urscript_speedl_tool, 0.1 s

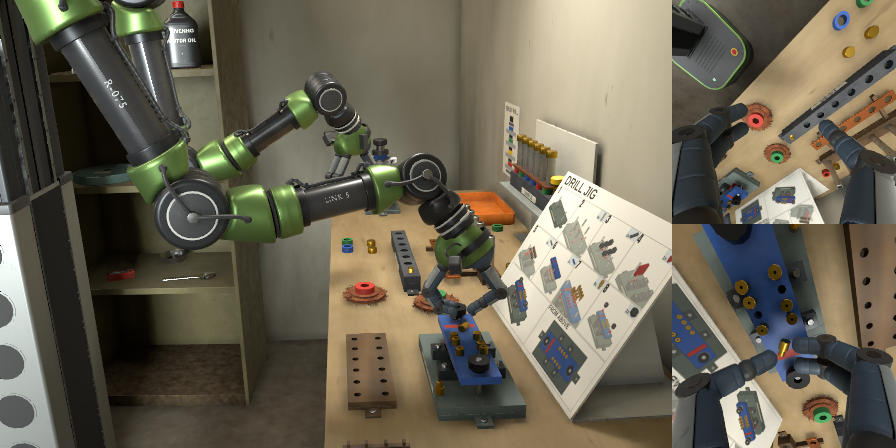R 187 438 916, 1 100 0, -96 1 27, 14, tips 0 -15 127, 12 16 129, -12 17 129. L 28 330 1337, 0 100 0, 75 0 66, 78, tips 0 48 146, 12 -47 147, -12 -47 147. Base. Camera 531, -1 29 96, 100 4 0

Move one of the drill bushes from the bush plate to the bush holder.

speedl(in_tool([0.000, 0.000, 0.000, 0.00, 0.00, 0.00]), a=5) # right
rq_move(213) # right
set_thumb([0.000, 0.000, 0.000]) # right
set_index([0.000, 0.000, 0.000]) # right
set_middle([0.000, 0.000, 0.000]) # right
speedl(in_tool([0.000, 0.000, 0.000, 0.00, 0.00, 0.00]), a=5) # left
rq_move(96) # left
set_thumb([0.000, 0.000, 0.000]) # left
set_index([0.000, 0.000, 0.000]) # left
set_middle([0.000, 0.000, 0.000]) # left
set_base([0.000, 0.000, 0.00])
